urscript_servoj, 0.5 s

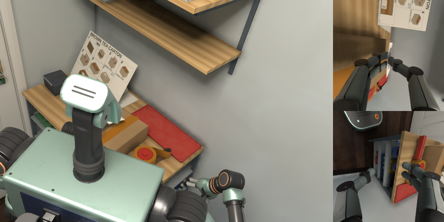R joints -7 43 120 68 -86 -51, 402 -252 143, 14 48 -86, 23 83 50, 59, tips 0 -39 145, 12 38 147, -12 38 147. L joints -3 3 112 13 -46 165, 602 216 175, 89 -15 -44, 42 -15 90, 0, tips 0 6 144, 12 -6 145, -12 -5 146. Torso joints 832. Base. Camera -316 -201 1178, 74 12 -67, 30 -94 16
servoj([-0.1238, 0.7475, 2.0993, 1.1899, -1.5057, -0.8937]) # right
rq_move(135) # right
set_thumb([0.000, -0.039, 0.145]) # right
set_index([0.012, 0.038, 0.147]) # right
set_middle([-0.012, 0.038, 0.147]) # right
servoj([-0.0446, 0.0556, 1.9585, 0.2355, -0.8048, 2.8729]) # left
rq_move(255) # left
set_thumb([0.000, 0.006, 0.144]) # left
set_index([0.012, -0.006, 0.145]) # left
set_middle([-0.012, -0.005, 0.146]) # left
set_torso([0.832])
set_base([0.000, 0.000, 0.0000])

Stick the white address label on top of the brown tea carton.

servoj([-0.1255, 0.7499, 2.1003, 1.1915, -1.5031, -0.8932]) # right
rq_move(134) # right
servoj([0.1636, -0.0020, 1.8274, 0.0852, -1.2278, 2.8500]) # left
set_thumb([0.000, -0.022, 0.126]) # left
set_index([0.012, 0.017, 0.132]) # left
set_middle([-0.012, 0.020, 0.130]) # left
set_base([0.000, 0.000, 0.0001])
